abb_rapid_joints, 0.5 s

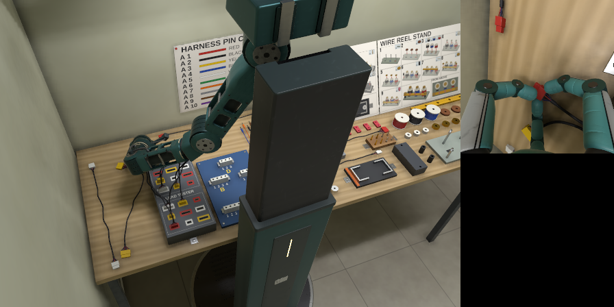R joints -65 19 46 -72 -75 -66, 398 286 787, 45 -12 -88, -83 30 -47, 18, tips 0 -10 129, 18 10 136, -18 10 137. Torso joints 775. Base. Camera -630 386 1924, 61 -26 -75, -38 -93 2
MoveAbsJ [-65.3,19.1,46.2,-72.2,-75.1,-66.5], vmax, fine, tool0;
g_MoveTo 17.5;
Set_thumb [0.0,-9.6,129.5];
Set_index [17.9,10.4,136.5];
Set_middle [-18.0,10.4,136.6];
Set_torso [775.1];
Set_base [0.0,0.0,0.0];

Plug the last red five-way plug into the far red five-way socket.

MoveAbsJ [-64.5,15.5,60.6,-67.0,-77.9,-79.0], vmax, fine, tool0;
g_MoveTo 2.4;
Set_thumb [0.0,-9.5,129.5];
Set_index [-0.3,0.2,122.0];
Set_middle [0.9,-0.6,121.2];
